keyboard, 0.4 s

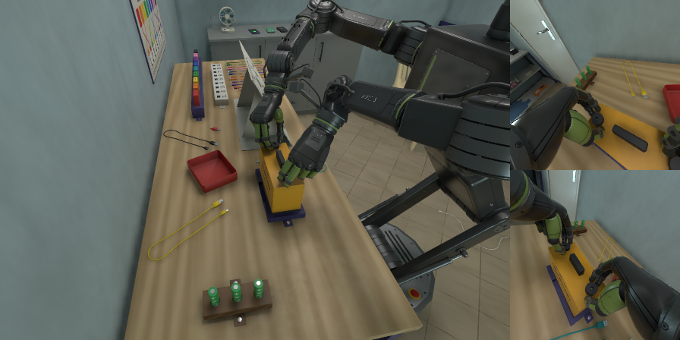R 54 428 595, 23 95 -22, -69 0 -72, 27, tips 17 26 124, 24 68 125, 6 67 124, -10 43 58, -22 42 52. L 82 426 459, -26 96 14, 46 0 89, 27, tips 15 -26 124, 24 -69 125, 6 -68 125, -10 -42 56, -22 -42 51. Base. Camera 566, 0 67 74, 100 0 0

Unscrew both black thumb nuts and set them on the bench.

R> d2 f1 i1 e21 z7 index -1 0 0 middle 0 4 2 ring 0 -1 4 little 1 -3 6 L> d1 s2 e39 z5 thumb 0 -1 0 index -1 1 0 middle 0 -1 0 ring 0 1 7 little 1 3 8
